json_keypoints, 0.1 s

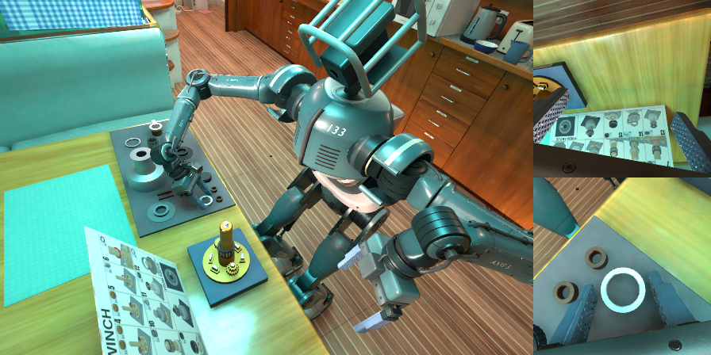R 379 -189 27, -41 39 -82, 68 74 1, 56. L 317 358 253, 29 -18 -94, 50 86 -1, 110. Base. Camera 630 449 772, -45 -57 -68, -83 55 9
{"right": {"points": [428.8, -235.5, 125.5, 353.4, -216.6, 26.5, 404.7, -160.6, 27.3]}, "left": {"points": [282.4, 378.8, 366.1, 349.8, 413.9, 252.8, 284.5, 301.5, 253.7]}, "base": [0.0, 0.0, 0.000]}

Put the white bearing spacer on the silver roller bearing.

{"right": {"points": [428.6, -234.9, 123.9, 353.3, -216.4, 24.8, 404.6, -160.4, 25.3]}, "base": [-0.1, 0.2, 0.000]}
